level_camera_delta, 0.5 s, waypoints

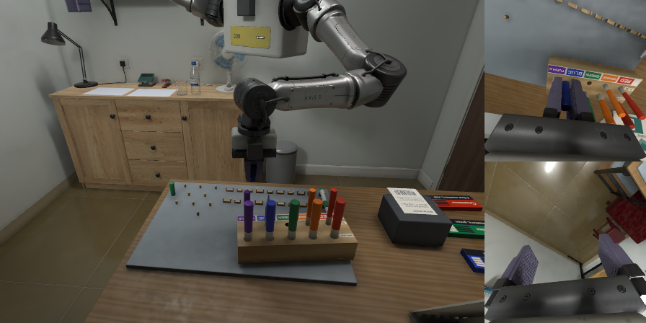R -532 -26 1027, 0 100 0, 71 0 -71, 94. L 24 321 557, 0 100 1, 100 0 4, 13. Camera 1279, 0 47 88, 100 0 0

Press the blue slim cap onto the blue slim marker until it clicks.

R500500500 L533499446500500500495
